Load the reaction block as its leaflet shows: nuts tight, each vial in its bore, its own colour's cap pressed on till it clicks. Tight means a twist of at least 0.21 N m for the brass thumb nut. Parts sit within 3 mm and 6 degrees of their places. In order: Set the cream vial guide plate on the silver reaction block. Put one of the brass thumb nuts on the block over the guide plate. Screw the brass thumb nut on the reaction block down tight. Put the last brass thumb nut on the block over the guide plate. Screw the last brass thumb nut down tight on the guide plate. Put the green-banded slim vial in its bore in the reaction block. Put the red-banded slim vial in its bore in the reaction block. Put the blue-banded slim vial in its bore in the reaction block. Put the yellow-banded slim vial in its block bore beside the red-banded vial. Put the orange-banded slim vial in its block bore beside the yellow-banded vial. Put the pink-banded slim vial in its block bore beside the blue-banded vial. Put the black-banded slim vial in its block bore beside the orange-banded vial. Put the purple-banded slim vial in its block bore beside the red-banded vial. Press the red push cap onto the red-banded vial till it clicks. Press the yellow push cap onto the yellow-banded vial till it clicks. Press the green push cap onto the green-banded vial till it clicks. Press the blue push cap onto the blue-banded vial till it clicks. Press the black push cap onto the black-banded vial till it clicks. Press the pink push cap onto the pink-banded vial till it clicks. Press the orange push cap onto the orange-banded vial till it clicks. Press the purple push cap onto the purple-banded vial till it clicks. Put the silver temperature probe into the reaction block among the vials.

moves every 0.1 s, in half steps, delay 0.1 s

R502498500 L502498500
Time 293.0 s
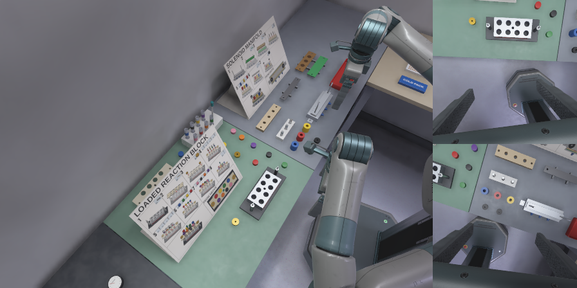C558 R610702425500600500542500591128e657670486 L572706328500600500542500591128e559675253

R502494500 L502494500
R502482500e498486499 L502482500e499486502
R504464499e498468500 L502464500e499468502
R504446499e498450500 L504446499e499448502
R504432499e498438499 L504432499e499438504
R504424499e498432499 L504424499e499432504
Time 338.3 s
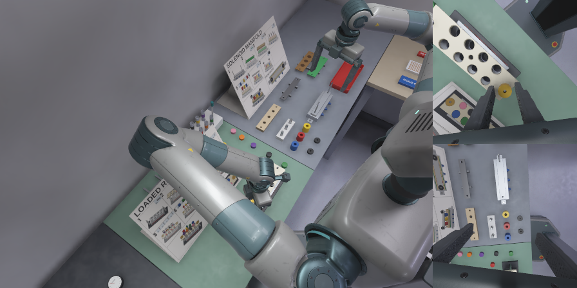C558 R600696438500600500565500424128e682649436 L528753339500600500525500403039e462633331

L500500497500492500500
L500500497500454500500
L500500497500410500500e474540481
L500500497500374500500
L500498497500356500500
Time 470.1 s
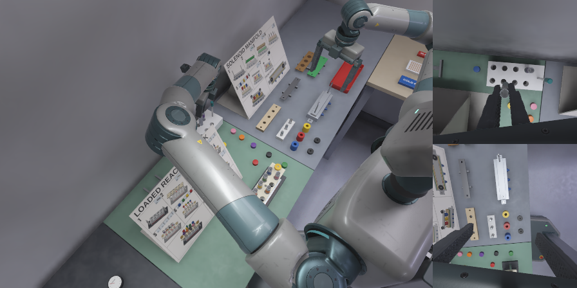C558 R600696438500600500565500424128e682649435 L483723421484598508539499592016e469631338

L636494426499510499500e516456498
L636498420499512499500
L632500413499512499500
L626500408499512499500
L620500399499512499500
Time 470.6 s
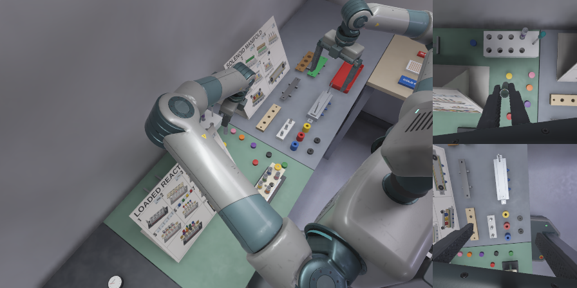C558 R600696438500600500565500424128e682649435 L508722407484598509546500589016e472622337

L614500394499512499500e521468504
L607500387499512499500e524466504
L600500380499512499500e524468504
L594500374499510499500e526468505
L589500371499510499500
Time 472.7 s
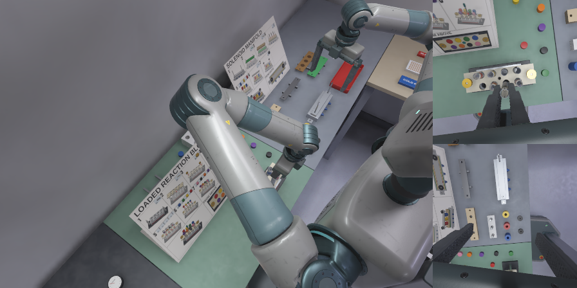C558 R600696438500600500565500424128e682649436 L547735359487599510559500581016e486622348

L501572496
L501568496
L500560497
L500548497e493560510
L500530497e490546504
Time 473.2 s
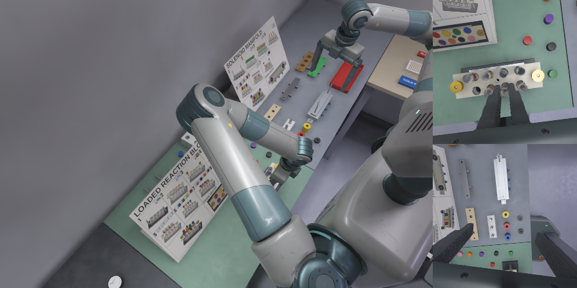C558 R600696438500600500565500424128e682649436 L547749359487599510559500581016e487634352

hold
L500506497
hold
hold
hold
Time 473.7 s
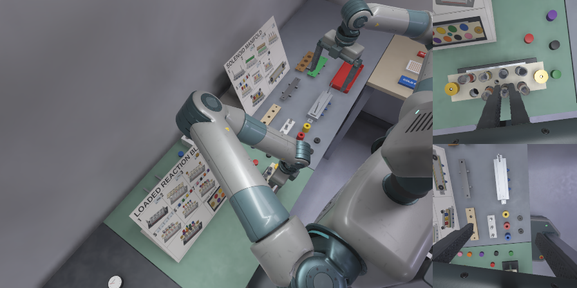C558 R600696438500600500565500424128e682649436 L547752359487599510559500581016e486637352

R459506499501488499491 L500500497500500500514
R418514501503474497482 L500496497500500500509
R377524503503462497500 L500470497
R357528503504456496490 L497438497
R350530505506454497500e350492557 L493402496500498500500
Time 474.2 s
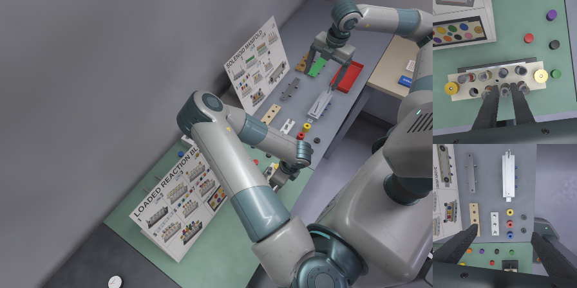C558 R588698439501600501574500433100e667648444 L547750359487599510559500581025e486635351

R349530504506454497490e347494549 L484384488499494499500
R349528504507452498500e348496539 L454392475499482499500
R349530504507452498491e343500529 L420416462497468497505
R346530504507452498500 L392440451499458496500e397446391
R343530507508452500490 L376452447497452494500e386458376
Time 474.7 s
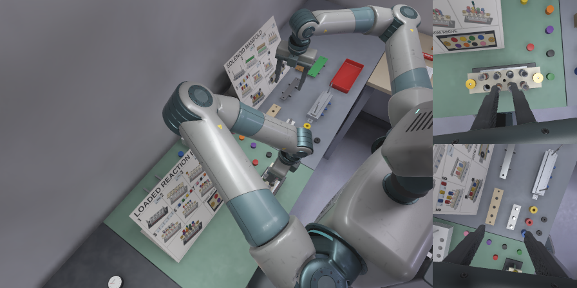C558 R559704441503600505591499459081e637647451 L540731356487599508550500586030e475619338

R343528507508452500500 L370456444499450496500e390462366
R346528507507452501490 L375458442499448496500e395470356
R347530505507452501500 L376458441499450496500e403476347
R347530508507452501490 L377458440499450496500e411480339
R346530507509452503500 L377458440499450496500e420484333
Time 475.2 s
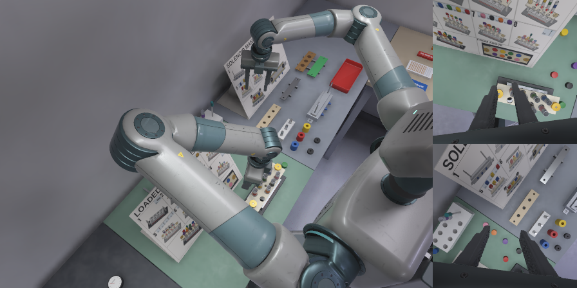C558 R529710442502600509600499490051e609648451 L515723345489599503519499598030e455612310

R345530508509452503490 L380460434499450496500e431488327
R343530507509452503500 L384460430499448496500e441496326
R346530507509452503491 L389458425500448494505e453500321
R347534508509452503500 L393458421501450496500e465504318
R356546508507456504500 L397458417501450496500e476510318
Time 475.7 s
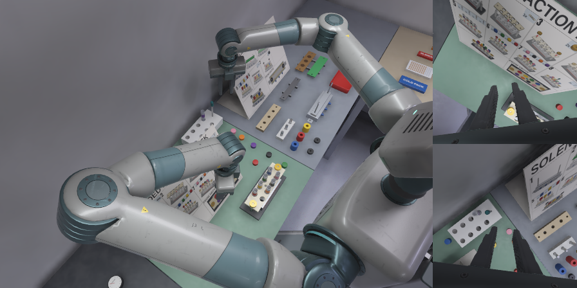C558 R498717444498599513598499522032e583651444 L492715333492600499485500599035e443611275

R386576506507464504500 L403458411501450496500e487518318
R419602505506474506500 L404458407500450497500e492538319
R456612505 L409458404500450497500e499554320
R482604505503492503503 L414458399500450497500e504576326
R497572503 L414458397501450496500
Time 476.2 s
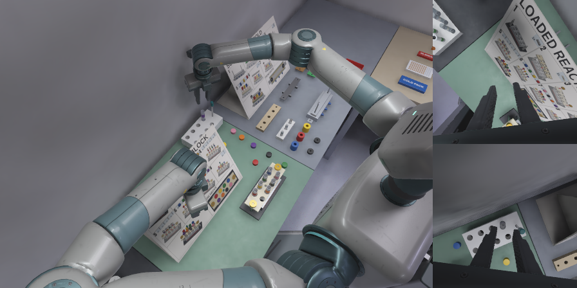C558 R479733445494599515591500541033e569661437 L472707315496600499453499588035e441618238

R501540501501498501494 L415458395501448496500
L414458394500448497500
L415458395501450499504
R504500501 L421462404501454499500
L432466418501460499500
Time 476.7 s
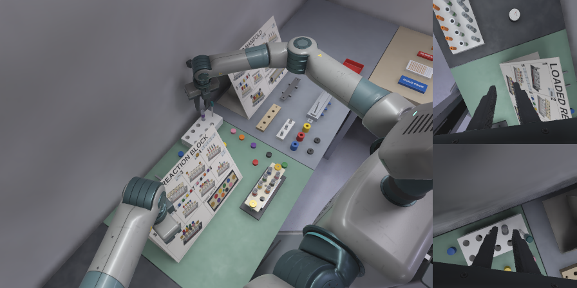C558 R479740445493598516591500542030e569664436 L455699295500600500426500568039e448634208

L454476444500472500500
hold
L491492489
hold
L501496499499500501503
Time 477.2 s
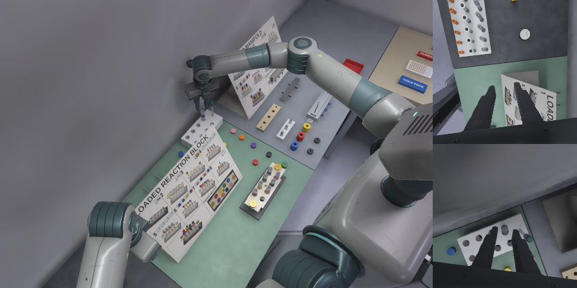C558 R479740445493598516591500542030e569664436 L447696286500600501417500556039e451640202

hold
L501498499500500500496
L503498500
hold
hold
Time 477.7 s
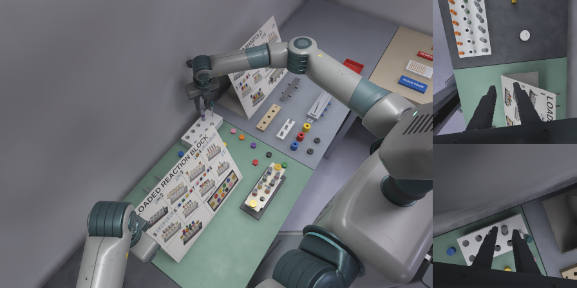C558 R479740445493598516591500542030e569664436 L447696286500600501417500556036e451640202

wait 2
R507498501 L506496503
hold
R507498504
hold
L504498501
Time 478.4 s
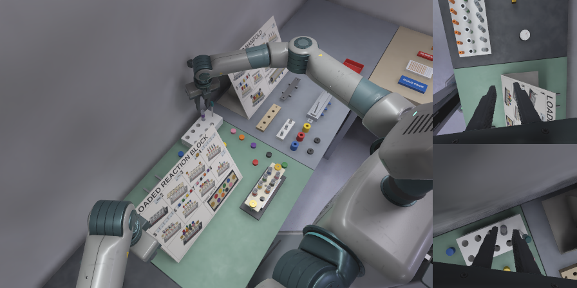C558 R479740446493598516591500542030e569664437 L447696287500600501417500556036e451639202

hold
hold
R503516497
R503536497
R503552497499502501500
R501558499
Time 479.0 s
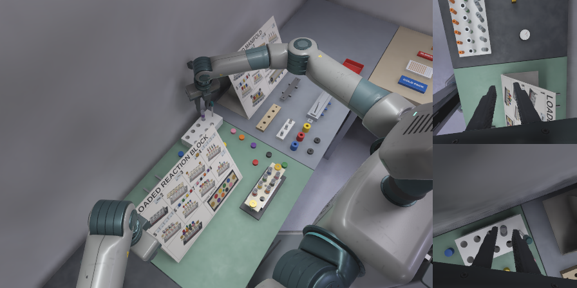C558 R479745445493599516591500542030e569666436 L447696287500600501417500556036e451639202

R501554499
R503548500
R503534500
hold
hold
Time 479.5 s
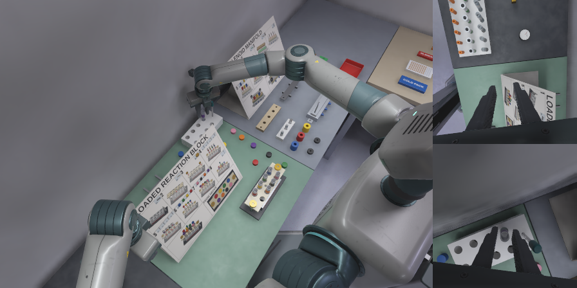C558 R479753445493599515591500541030e568671435 L447696287500600501417500556036e451639202

R504500499500500500470
hold
hold
hold
R503494500
R503466500
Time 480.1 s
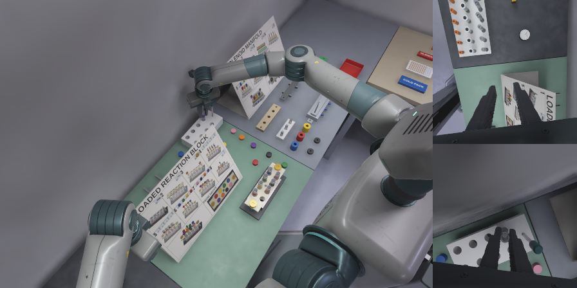C558 R479754445493599515591500541016e568671435 L447696287500600501417500556036e451639202

R503432500
R503394500
R506370497
R517364486500498500500
R533370468
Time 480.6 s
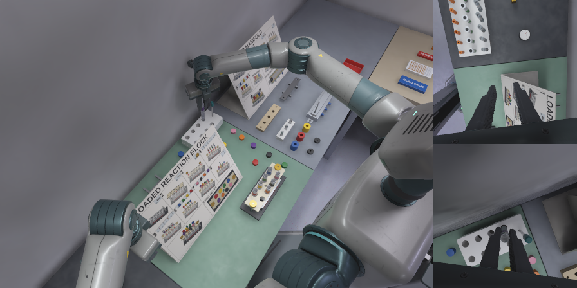C558 R480736445492598516591501542016e570661437 L447696287500600501417500556036e451639202

R559404443500494500500
R584440420500494500500
R600472402499492499500
R607488395499492499500
R609498391497492497500
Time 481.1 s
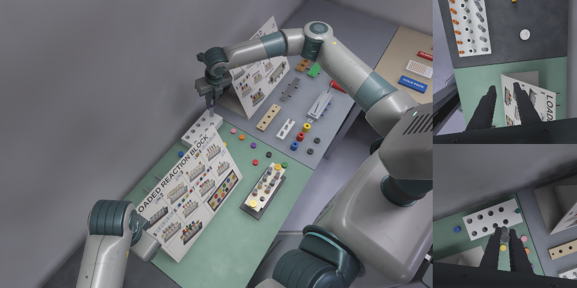C558 R494723430491598516589501545016e582654443 L448696287500600501417500556036e451639202

R607500387497490497500
R604502384497490497500
R600500380499490499500
R593502376499492499500
R587500370499492499500
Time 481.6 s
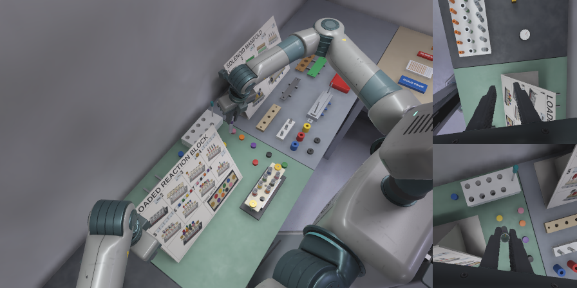C558 R512723408490598516586501551016e589654446 L447696287500600501417500556036e451639202

R580502366499492499500
R572502363499490499500
R564502359499490499500
R557500355497490497500
R552500352497492497500e396498449
